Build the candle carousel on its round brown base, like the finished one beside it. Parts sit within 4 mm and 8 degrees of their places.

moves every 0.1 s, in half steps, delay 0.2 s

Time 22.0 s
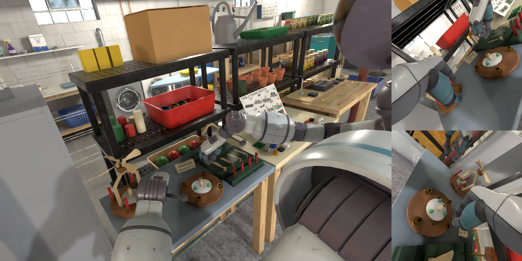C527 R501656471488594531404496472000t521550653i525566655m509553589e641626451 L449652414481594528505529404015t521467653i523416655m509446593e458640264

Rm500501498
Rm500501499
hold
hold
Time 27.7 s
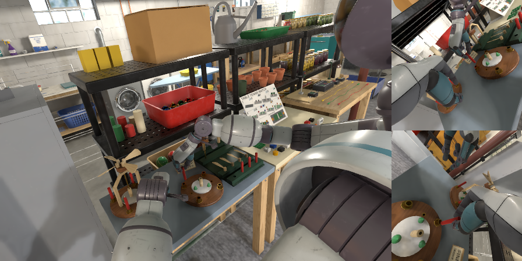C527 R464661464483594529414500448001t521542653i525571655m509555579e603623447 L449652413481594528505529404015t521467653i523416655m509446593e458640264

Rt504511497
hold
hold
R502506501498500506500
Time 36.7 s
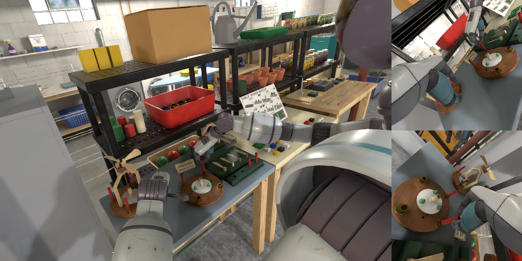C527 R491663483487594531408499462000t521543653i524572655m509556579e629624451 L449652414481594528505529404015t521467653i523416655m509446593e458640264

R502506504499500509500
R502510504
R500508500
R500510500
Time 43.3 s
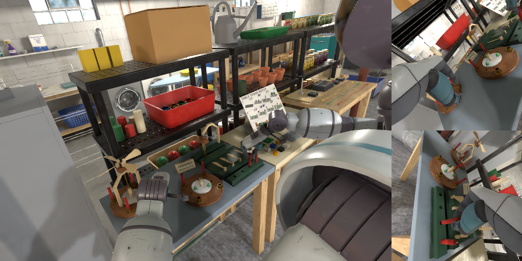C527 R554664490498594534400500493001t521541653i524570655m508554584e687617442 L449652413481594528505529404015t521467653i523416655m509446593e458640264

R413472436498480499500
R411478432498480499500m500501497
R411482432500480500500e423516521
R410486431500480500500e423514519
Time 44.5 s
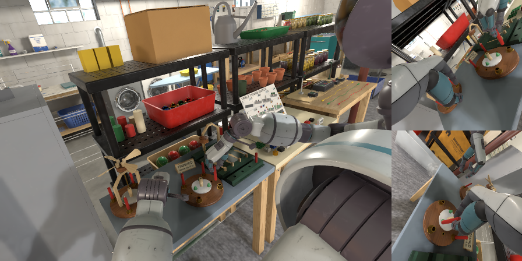C527 R501655450485594530411500455001t521541653i524570655m509556579e638627450 L449652414481594528505529404015t521467653i523416655m509446593e458640264

R437528450500484503500
R457532467500488500500
R479532485
R493522495
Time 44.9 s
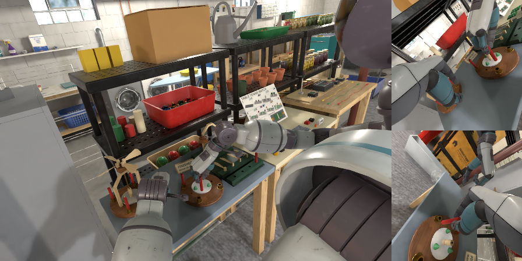C527 R486659438480594528417500444001t521541653i524570655m509556579e624630447 L449652413481594528505529404015t521467653i523416655m509446593e458640264

R500514500
hold
hold
hold
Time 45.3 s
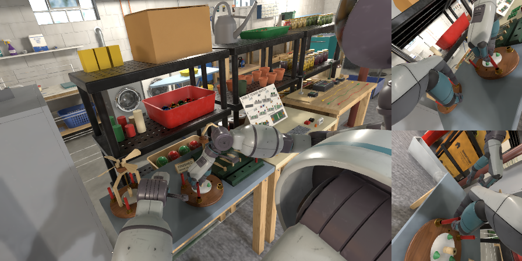C527 R484663437480594528418500442001t521541653i524570655m509556579e624631446 L449652414481594528505529404015t521467653i523416655m509446593e458640264

R500504500500500503500
R498510499
R500512497500500503500
R498510499
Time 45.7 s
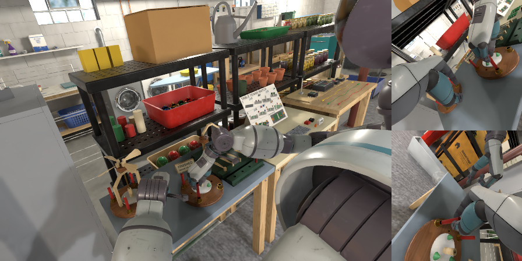C527 R484664437479594528418499442001t521541653i524570655m509556579e624632446 L449652413481594528505529404015t521467653i523416655m509446593e458640264

R500510500
R500510500
R502508501
hold
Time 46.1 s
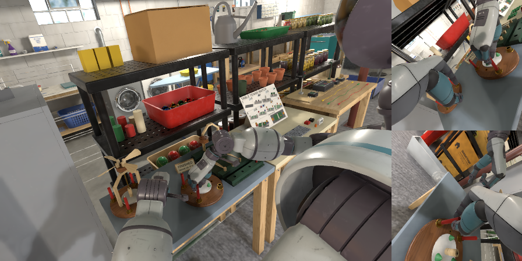C527 R484666437478594528418498442001t521541653i524570655m509556579e625633445 L449652413481594528505529404015t521467653i523416655m509446593e458640264

hold
hold
R500510500
R500518500
R500522500
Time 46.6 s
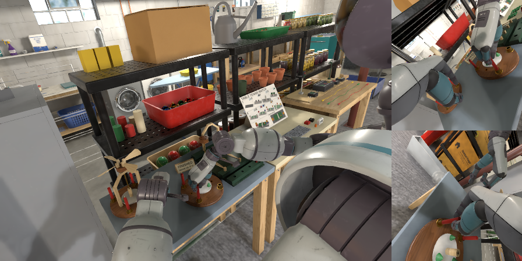C527 R484667437478594528418498442001t521541653i524570655m509556579e625634445 L449652413481594528505529404015t521467653i523416655m509446593e458640264

R500518500t502509498i501492498
R498512499t501503499i501497499
R498508499t500499500i500500499
Ri500501500
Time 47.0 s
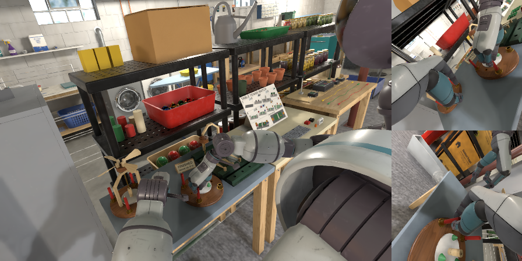C527 R484670437478593528418498442001t521541653i524570655m509556579e625635444 L449652413481594528505529404015t521467653i523416655m509446593e458640264

Rt500499500
Ri500501500
Rt501497500i500503500
R500500500t501493500i499509499m500499503
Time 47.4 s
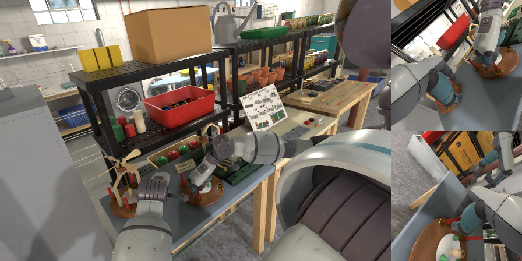C527 R484671437478594528418498442004t521539653i524572655m509556578e625635444 L449652414481594528505529404015t521467653i523416655m509446593e458640264

Ri499509500m500500505
Rt500496500m500497507
R500494500t500500501m500499508
R500478500t500502500m500500506
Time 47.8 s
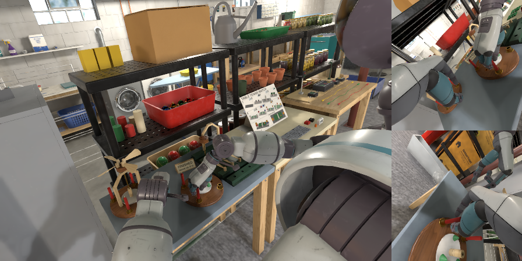C527 R484671437478594528418498442014t521533653i524580654m509555582e625635443 L449652413481594528505529404015t521467653i523416655m509446593e458640264

R502460501m500501507e496480517
R502450501t500505499i500496499m500501504
R510448507500502500500t500499500i499500500m500500503
R527454521500508500500t500503500i500497500
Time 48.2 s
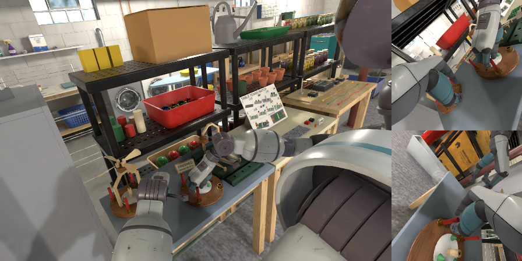C527 R484666437478593528418498442013t521535653i523581655m509554591e625632446 L449652413481594528505529404015t521467653i523416655m509446593e458640264

R548464536500512500500t501506499i501494499m500500497
R569474554500514500500t500499500i500501500m500500499
R582478564500516500500m500500501
R589484568500518497500t499496501
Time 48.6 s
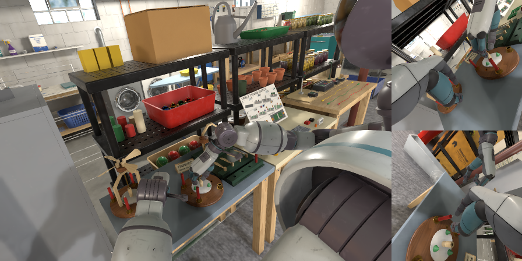C527 R490657442480593529415498447006t522539652i524577654m509554591e633629449 L449652413481594528505529404015t521467653i523416655m509446593e458640264

R589492568500518497500
R589494568498516499500
R590496569500516500500
R590498569501516498500
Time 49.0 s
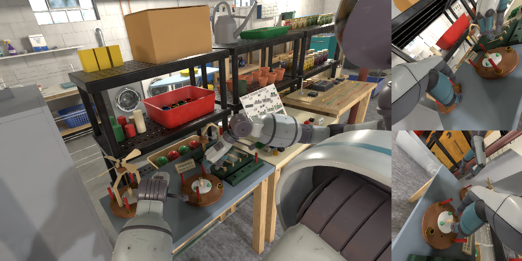C527 R508654456484594531409499458012t521535653i523581655m509554593e651625450 L449652414481594528505529404015t521467653i523416655m509446593e458640264

R590502569501518498500e585472494
R589504568498518499500
R589504568498518499500
R589508568501516498500
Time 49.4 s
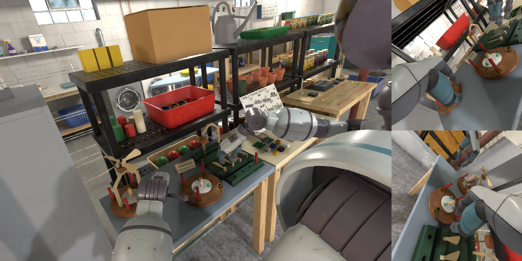C527 R527654470488594533405499469012t521535653i523581655m509554593e669620448 L449652414481594528505529404015t521467653i523416655m509446593e458640264

R589508568501516498500
R590514569500516500500
R589516568500518500500
R589522568501518498500
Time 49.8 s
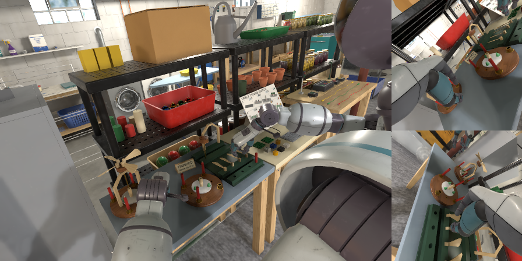C527 R546655484493594534402500480012t521535653i523581655m509554593e684615445 L449652413481594528505529404015t521467653i523416655m509446593e458640264

R581526562501516498500
R567532550501514498500e540480485
R546540535500510500500
R524550517500506500500
